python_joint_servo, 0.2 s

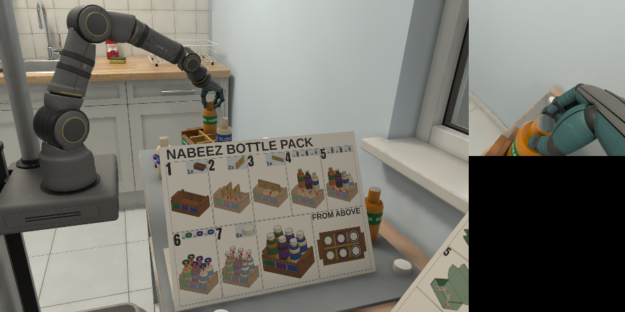R joints -39 18 -13 100 21 22 8, 506 282 183, -5 33 -94, 98 18 1, 19, tips 12 21 105, 17 52 106, 3 53 105. Torso joints 487. Base. Camera 219 -988 540, 26 88 -39, 96 -28 2
arm.servo_j([-0.676, 0.307, -0.220, 1.747, 0.367, 0.392, 0.140])
arm.gripper.move(0.019)
arm.move_thumb(0.012, 0.021, 0.105)
arm.move_index(0.017, 0.052, 0.106)
arm.move_middle(0.003, 0.053, 0.105)
torso.move(0.487)
base.move(0.000, 0.000, 0.000)

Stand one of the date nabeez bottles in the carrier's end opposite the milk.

arm.servo_j([-0.638, 0.341, -0.177, 1.783, 0.415, 0.322, 0.086])
arm.gripper.move(0.004)
arm.move_thumb(0.015, 0.042, 0.099)
arm.move_index(0.017, 0.037, 0.100)
arm.move_middle(0.003, 0.048, 0.103)
